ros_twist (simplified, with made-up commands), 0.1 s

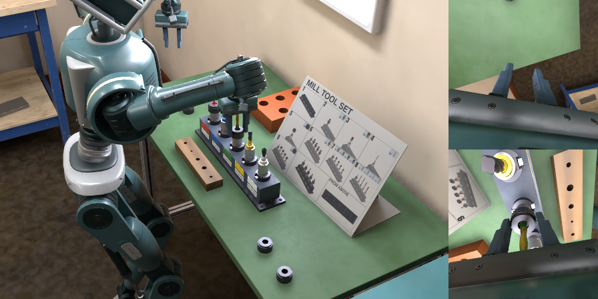R 385 -23 960, 0 0 -100, -99 -17 0, 41. L 258 449 1027, -1 0 -100, -95 30 1, 34. Base. Camera 35 -1441 2014, 17 77 -61, 98 -21 0

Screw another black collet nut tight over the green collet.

right_twist: {linear: {x: 0.001, y: 0.009, z: 0.000}, angular: {x: 0.03, y: -0.01, z: 1.11}}
right_gripper: {position: 0.056}
left_twist: {linear: {x: 0.000, y: 0.000, z: 0.000}, angular: {x: 0.00, y: 0.00, z: 0.00}}
left_gripper: {position: 0.034}
cmd_vel: {linear: {x: 0.000, y: 0.000}, angular: {z: 0.00}}
